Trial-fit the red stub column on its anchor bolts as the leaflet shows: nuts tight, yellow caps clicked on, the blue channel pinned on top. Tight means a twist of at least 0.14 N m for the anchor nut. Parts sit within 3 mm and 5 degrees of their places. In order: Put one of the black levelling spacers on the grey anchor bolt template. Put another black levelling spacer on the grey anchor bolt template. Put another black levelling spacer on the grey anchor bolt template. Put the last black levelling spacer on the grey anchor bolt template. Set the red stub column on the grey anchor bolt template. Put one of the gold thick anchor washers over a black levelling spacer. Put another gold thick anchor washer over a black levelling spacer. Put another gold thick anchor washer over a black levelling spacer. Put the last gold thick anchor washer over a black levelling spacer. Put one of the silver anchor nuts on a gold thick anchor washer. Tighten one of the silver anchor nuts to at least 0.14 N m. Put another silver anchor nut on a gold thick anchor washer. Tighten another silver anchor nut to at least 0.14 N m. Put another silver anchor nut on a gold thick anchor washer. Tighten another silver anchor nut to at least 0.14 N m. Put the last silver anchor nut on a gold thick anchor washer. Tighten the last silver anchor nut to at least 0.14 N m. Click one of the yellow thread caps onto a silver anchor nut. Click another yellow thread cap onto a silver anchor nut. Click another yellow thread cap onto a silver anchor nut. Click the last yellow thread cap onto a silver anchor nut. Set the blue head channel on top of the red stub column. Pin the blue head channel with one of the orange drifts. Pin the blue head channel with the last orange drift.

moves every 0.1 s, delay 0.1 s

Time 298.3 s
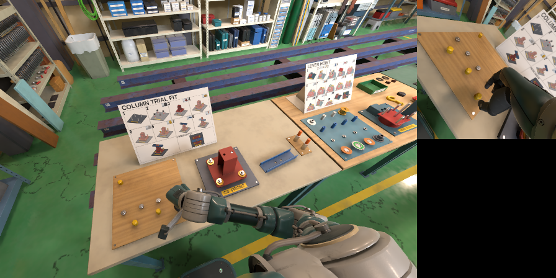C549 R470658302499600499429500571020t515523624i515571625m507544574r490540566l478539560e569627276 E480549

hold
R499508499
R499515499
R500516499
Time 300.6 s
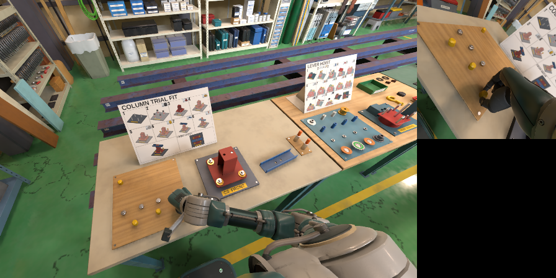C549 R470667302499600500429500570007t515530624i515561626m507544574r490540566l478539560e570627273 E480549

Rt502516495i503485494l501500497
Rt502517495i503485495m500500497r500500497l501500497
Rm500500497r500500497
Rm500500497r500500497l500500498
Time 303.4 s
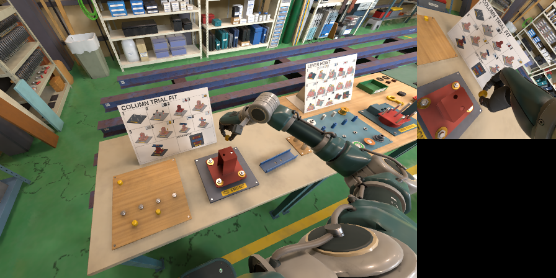C549 R520623361501600501425500567006t516532624i517560625m507545563r490543556l478542551e600587292 E480549

R512549504500498501500
R505549499
R501543498500499500500
R500526498
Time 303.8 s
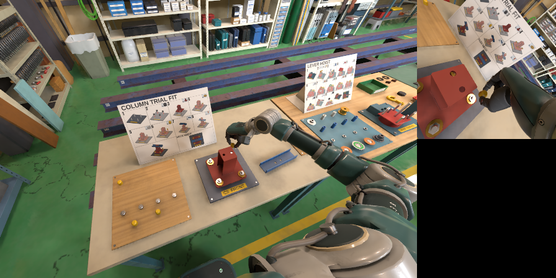C549 R526643364499600500424499564006t516532624i517560625m507545563r490543556l478542551e600591288 E480549

hold
hold
R499499498
hold
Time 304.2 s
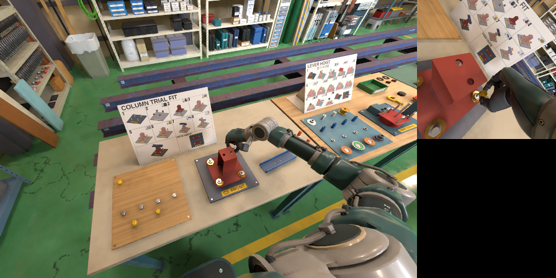C549 R527650364499600500423499564006t516532624i517560625m507545563r490543556l478542551e599594287 E480549

R499501499502500500500
R499502498504500500500
R499503498504500501500
R499504498
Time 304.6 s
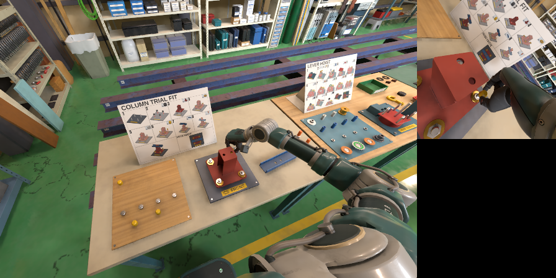C549 R526651364499600503423497564006t516532624i517560625m507545563r490543556l478542551e599594286 E480549

R499505499500500500500
R499506499
hold
hold
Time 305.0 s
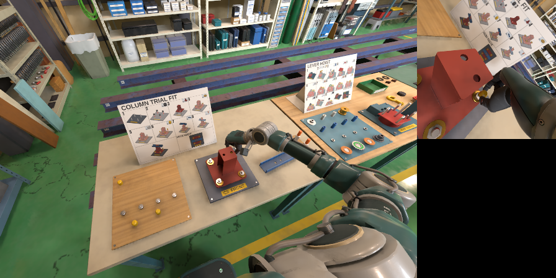C549 R526653364498600504423496564006t516532624i517560625m507545563r490543556l478542551e599595286 E480549

hold
R499500498t504525490i503476490r500500501
R499501498t505531486i505470485
R500503499t505531486
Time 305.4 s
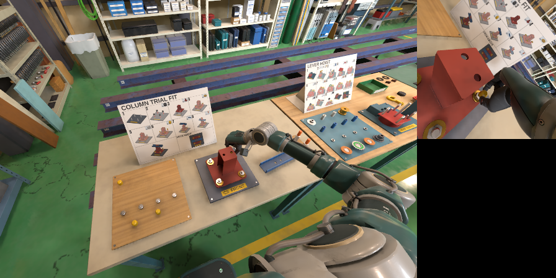C549 R526653364498600504423496564005t516532624i517560625m507545563r490543556l478542551e599595286 E480549

R500505499t505532485i505469484r500500499
R499507499
R499508498t502531486
R499508498
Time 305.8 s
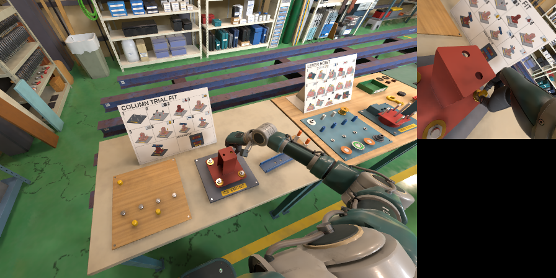C549 R526655365498600505423496564004t518533624i516560625m507545563r490543556l478542551e598596286 E480549

hold
hold
R499504499
R499501498
R499498499
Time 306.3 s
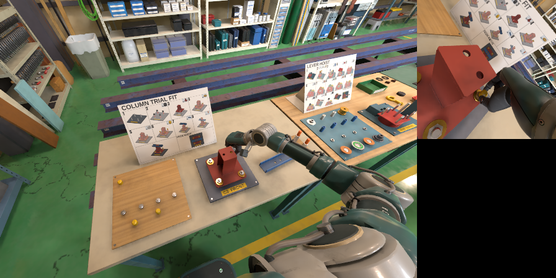C549 R526655365498600504423496564004t518533624i516560625m507545563r490543556l478542551e598596286 E480549

R499495499
hold
R498495498
hold
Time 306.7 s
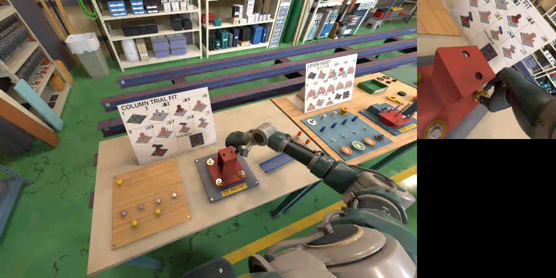C549 R526654364499600504423497564004t518533624i516560625m507545563r490543556l478542551e599595285 E480549

hold
Rt500517495i503483494
Rt500501500i500500501
R499496499t500499500i500501500
Rt500499499i500501499
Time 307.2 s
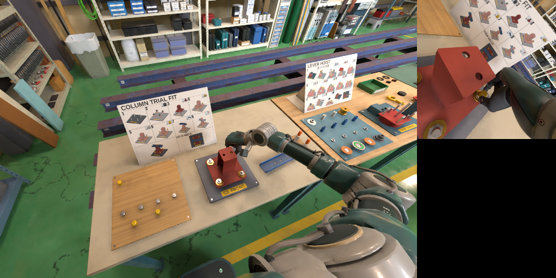C549 R526654364499600504423496564006t517532624i515561626m507545563r490543556l478542551e599595285 E480549

Rt500499499i500502499
Rt500499500i499503500
Rt499493500i499508500m500498503r500500503l500499503
Rt499492500m500499503r500499504
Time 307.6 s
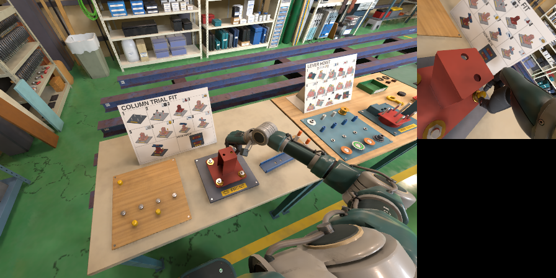C549 R526653364498600504423496564010t517529624i515563625m507545563r490543556l478542551e599595286 E480549

Rt498495500i500505500m500499507r500498507l501498506
Rm500500506l501499503
Ri500501500m499500506r500501503
Rm499500505r500500502l500500502
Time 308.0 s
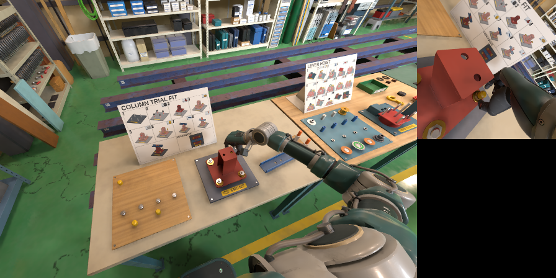C549 R526653364498600504423496564019t516522624i515570625m507543569r490541562l478539556e599595286 E480549

Rm500500502r500500502
Rm500500502r500499503
Rl500500502
R499489498
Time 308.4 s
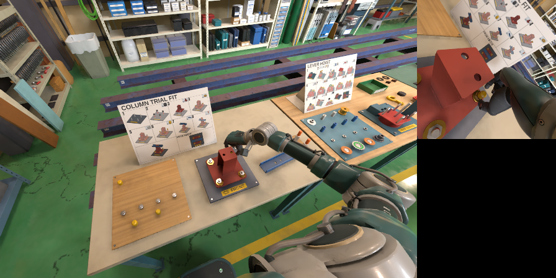C549 R526654364498600504423496564020t515523624i515571625m506543574r490541566l478539558e599595286 E480549

R499470498501500499500l501500501
R496455498502500498500
R492450496503500498500
R484452491503500497500
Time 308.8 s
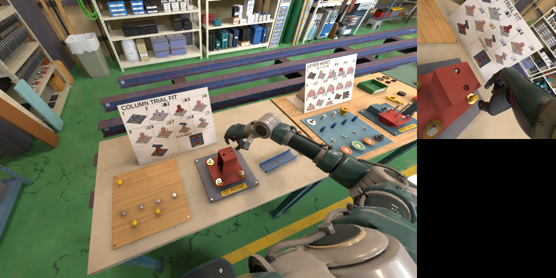C549 R525640364500600506423496564020t515523624i515571625m506543574r490540566l479539559e601591287 E480549

R475458484504499495500
R466471477505498495500
R459487472506498495500
R457501469506498495500
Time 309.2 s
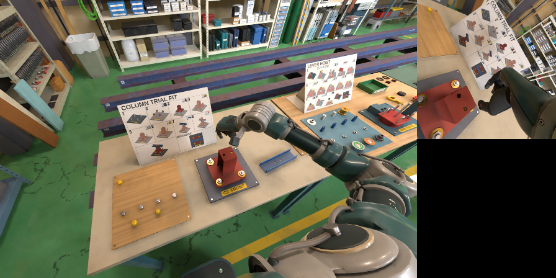C549 R514625357506599513422497562020t515523624i515571625m506543574r490540566l479539559e599589291 E480549

R457510467506499495500
R459515466505500495500
R460517466505500495500
R460518467505501495500
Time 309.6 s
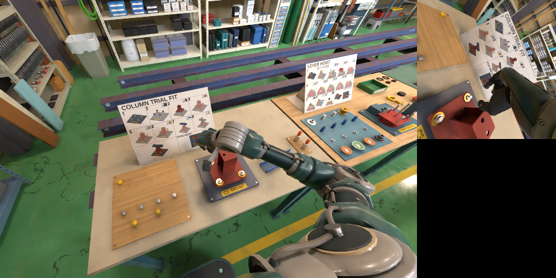C549 R497629343514597522421497561020t515523624i515571625m506543574r490540566l479539559e588601294 E480549

R461519467504502496500
R461520466503504497500
R462520466503505497500
R463519466502506497500
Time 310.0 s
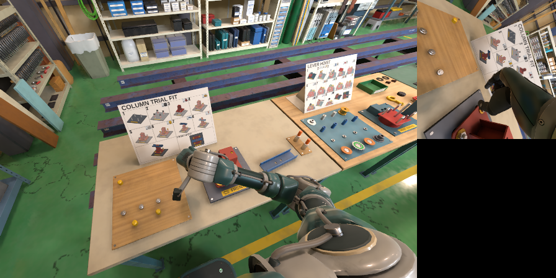C549 R480638330520594526424498565020t515523624i515571625m506543574r490540566l479539559e571615294 E480549

R463518465501506498500
R462518465501507499500e455520488
R462517465501508499500
R462516465500507499500
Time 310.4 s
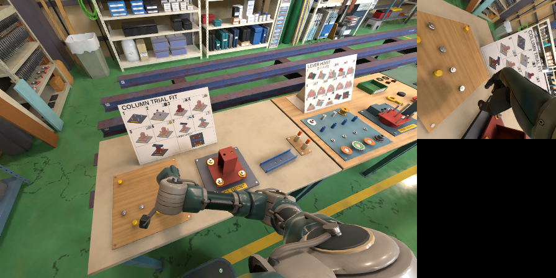C549 R465645315525593525431499572020t515523624i515571625m506543574r490540566l479539559e551626289 E480549

R463516465500507499500
R468519469500506499500
R475525476501504499500
R485523485
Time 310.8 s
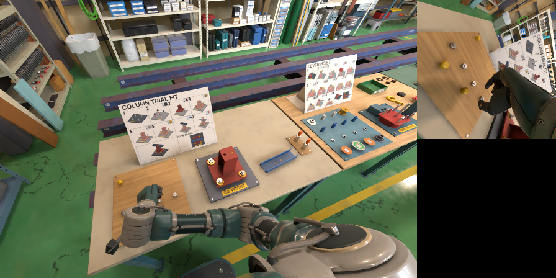C549 R451653302529593523438500579020t515523624i515571625m506543574r490540566l479539559e533631280 E480549

R494511493
R499502498
hold
hold
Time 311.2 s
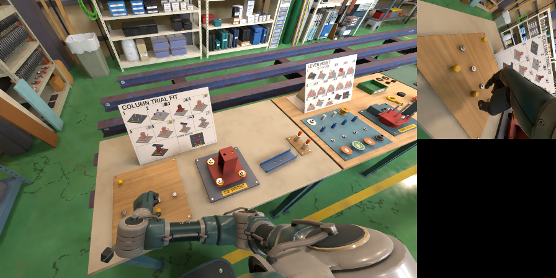C549 R448658299529593523439500579020t515523624i515571625m506543574r490540566l479539559e529632277 E480549

hold
R500508499e503499502
R500516499
R500517499
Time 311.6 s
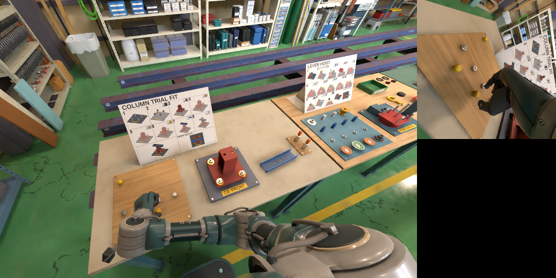C549 R448660299529593523439500579020t515523624i515571625m506543574r490540566l479539559e530632277 E480549

R500514499
R500511499
R500508499
R500505499
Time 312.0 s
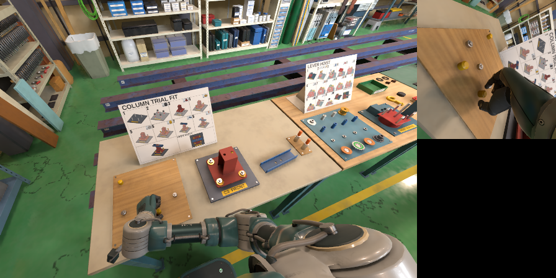C549 R448666299529593523439500579020t515523624i515571625m506543574r490540566l479539559e531633276 E480549

hold
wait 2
Rt500505500i500495500
hold
Ri500495500
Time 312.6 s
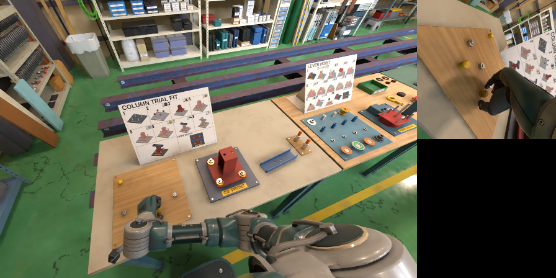C549 R448667299529593523439500579018t515524624i515570625m506543574r490540566l479539559e532633276 E480549

Rt499504500i500495500
Ri500495500
Rt500504500i501495500
Rt500504500i500495500
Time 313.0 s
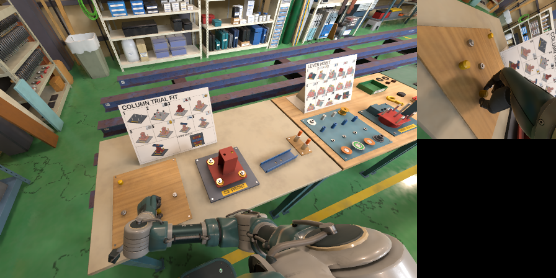C549 R448667299529593523439500579009t515529624i515564625m506543574r490540566l479539559e532633276 E480549

Rt500504500i500495500
Rt500503499i500496499r500500499
Rt501510497i502490496m500500497r500500497l500500498
R499500499t502516494i503484493
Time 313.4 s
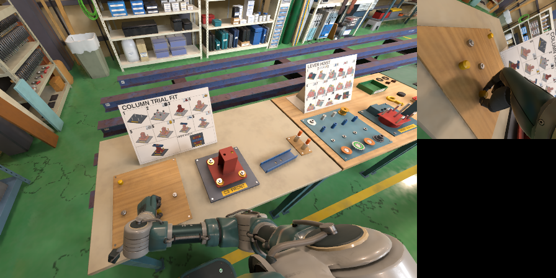C549 R448667299529593523439500579007t515531625i515561626m506543574r490540566l479539559e532633276 E480549

Rt502517494m500500497r500500497l501500497
Rt502517495i502484495m500500497r500500497
Rt502517495m500500497r500500497l501501498
Rm500500497r500500497l500500498
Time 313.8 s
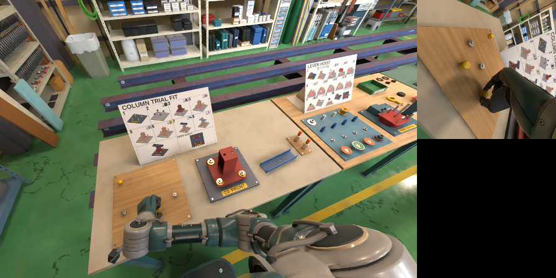C549 R448667299529593523439500579005t515532624i516560625m506544571r490540562l479539556e532633276 E480549

Ri503484494m500500497r500500497l500500498
hold
R500496499m500500497r500501497l500501498
R500490499
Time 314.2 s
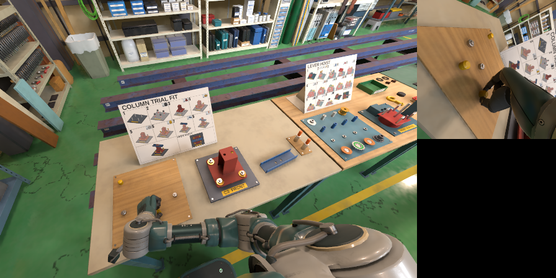C549 R448667299529593523439500579005t515532624i516559625m506544567r490540559l479540554e532633276 E480549

R503483502m500500497l500501498
R508478508499501500500
R517477517499502500500m500501498r500501499l500501499
R526477527500503500500e519493518
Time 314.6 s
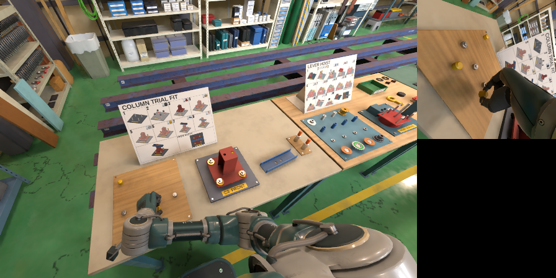C549 R450660301529593522439500579005t515532624i516559625m506544564r490541557l478541551e532632277 E480549

R532479533501504500500e525492520
R534482535500505500500r499501499e527491517
R534485535500505500500e527491515
R534486535501504499500e527489514
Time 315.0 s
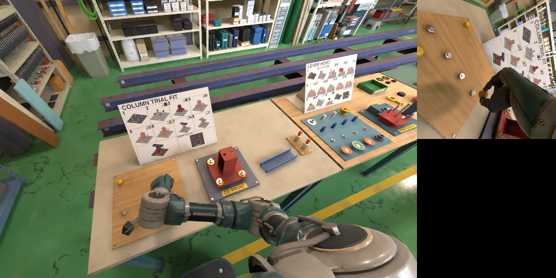C549 R463651314530593521444500583006t515532624i516559625m506545563r490542556l478542551e542629284 E480549

R534488535501504499500e528489512
R534490536500505500500e528488511
R535491536500505500500e528487510
R535492536500505500500e527486509
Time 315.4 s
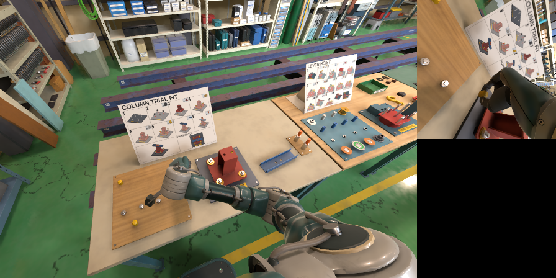C549 R478646330532593519449500586006t515532624i516559625m506545563r490542556l478542551e554624290 E480549

R535495536501505500500
R535498537501504500500
R532505532500503499500
R525515525500502499500
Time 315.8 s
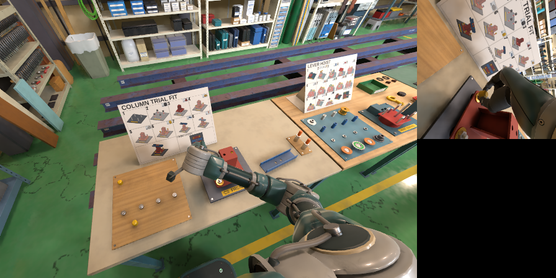C549 R493644347533593517455500589006t515532624i516559625m506545563r490542556l478542551e566619293 E480549

R515517515501501500500
R506509505
hold
Rt503517495r500501500
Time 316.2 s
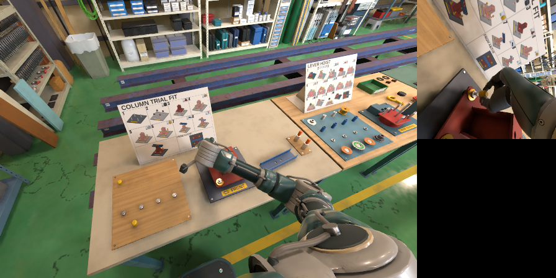C549 R500650354533593516457500590006t515532624i516559625m506545563r490542556l478542551e570617291 E480549

hold
R499501499501500500500
R500503498503500500500
R500504498504500500500
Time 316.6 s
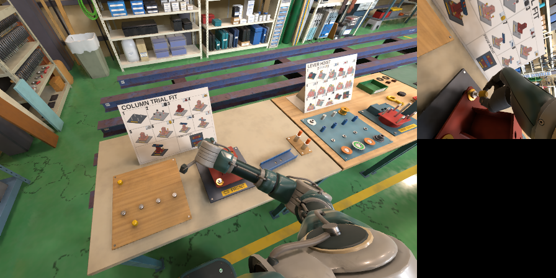C549 R500650354533593517457499590006t515532624i516559625m506545563r490543556l478542551e571617291 E480549

R500504498
R500505499
R499506499
R499504499
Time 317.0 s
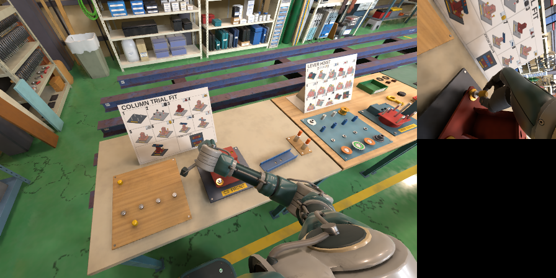C549 R501652355533592520457496590006t515532624i516559625m506545563r490543556l478542551e571617290 E480549

hold
hold
R499500499t504521492i503481492
R499501499t505531487i505472486
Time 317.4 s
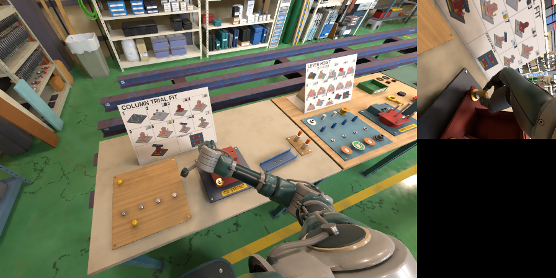C549 R501653354533592520457496590006t515532624i516559625m506545563r490543556l478542551e571618289 E480549

R499503498t505532486i505470485
R499505499t505533485i506469484
R499507499
R500509499
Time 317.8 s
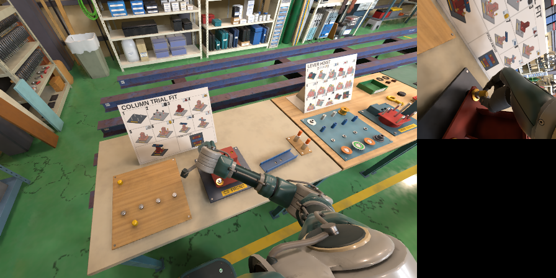C549 R500654355533592520457496590005t515532624i516559625m506545563r490543556l478542551e571618289 E480549

R500509499
hold
R500507500499500500500
hold
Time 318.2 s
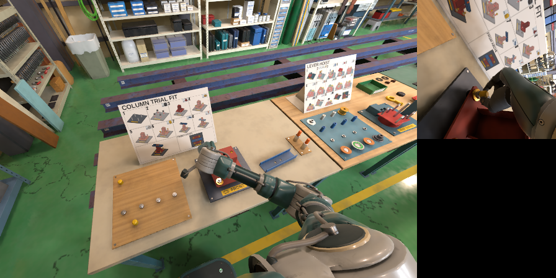C549 R500655355533592521457495590005t514532624i516559625m506545563r490543556l478542551e571618290 E480549

hold
R500504499
R500501499
R500498500
R500496499
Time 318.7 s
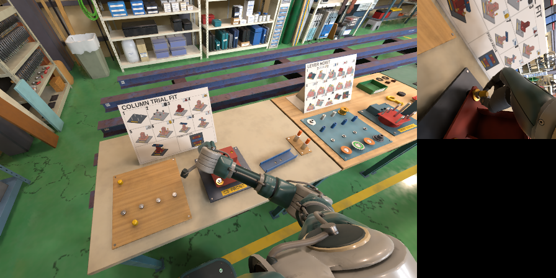C549 R500655355533592520457496590005t514532624i516559625m506545563r490543556l478542551e571618289 E480549

R500496499
hold
hold
Rt503518494i503484494
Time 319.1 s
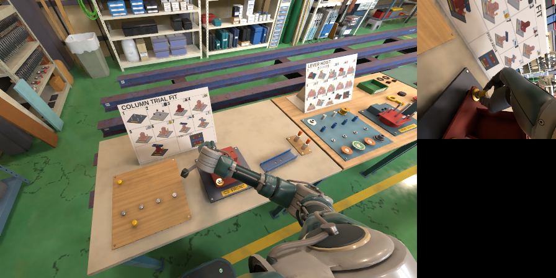C549 R501654354533592519457496590005t515532624i516559625m506545563r490543556l478542551e571618289 E480549

R499497499t499500500i500499500
Rt500499500i500501500
Rt499499500i499501500
Rt500499499i500502499
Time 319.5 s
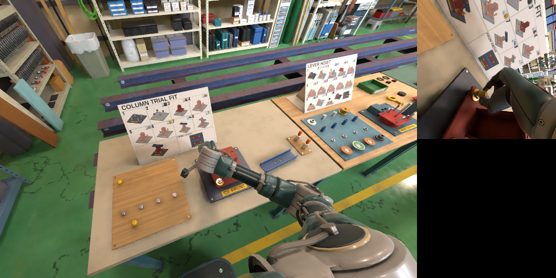C549 R501654354533592520457496590008t515530625i516560626m506545563r490543556l478542551e571618289 E480549

Rt500498499i500502499
Rt500493500i500509500m500498503r500498503l501498502
Rm500497505r500497504l501497503
Rm500500505r500498507l500498505
